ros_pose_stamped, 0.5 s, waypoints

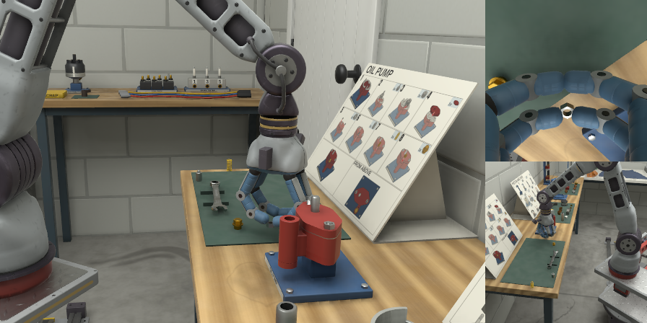R 507 -433 29, 0 0 -100, -5 -100 0, 0, tips 18 -8 130, 18 5 130, -18 12 131, -18 -11 131. Camera -215 -723 343, 87 42 -26, 44 -90 2
pose: {position: {x: 0.5073, y: -0.4334, z: 0.0288}, orientation: {x: 1.000, y: -0.024, z: 0.001, w: 0.002}}
gripper: {position: 0.0000}
thumb: {thumb_x: 0.0181, thumb_y: -0.0075, thumb_z: 0.1301}
index: {index_x: 0.0184, index_y: 0.0054, index_z: 0.1300}
middle: {middle_x: -0.0184, middle_y: 0.0124, middle_z: 0.1308}
ring: {ring_x: -0.0184, ring_y: -0.0112, ring_z: 0.1306}

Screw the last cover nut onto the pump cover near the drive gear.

pose: {position: {x: 0.4940, y: -0.4463, z: 0.0641}, orientation: {x: 0.951, y: 0.308, z: 0.003, w: 0.002}}
thumb: {thumb_x: 0.0181, thumb_y: -0.0065, thumb_z: 0.1292}
index: {index_x: 0.0184, index_y: 0.0033, index_z: 0.1292}
middle: {middle_x: -0.0184, middle_y: 0.0087, middle_z: 0.1295}
ring: {ring_x: -0.0184, ring_y: -0.0074, ring_z: 0.1290}
